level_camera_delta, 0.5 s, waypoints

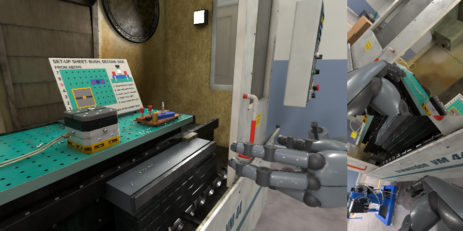R 520 376 667, -12 8 -99, -82 56 14, 96, tips 17 -13 122, 29 106 123, 6 107 125, -18 107 121. L 137 124 284, -57 6 82, 82 3 57, 96, tips 17 13 122, 29 -106 123, 6 -107 125, -13 -40 67. Base. Camera 1216, 0 25 97, 100 1 0

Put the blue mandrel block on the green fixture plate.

R498501502500500500500t500500500i500500500m500500500r500500500 L496501504500500500500t500500500r500500500 B577491364
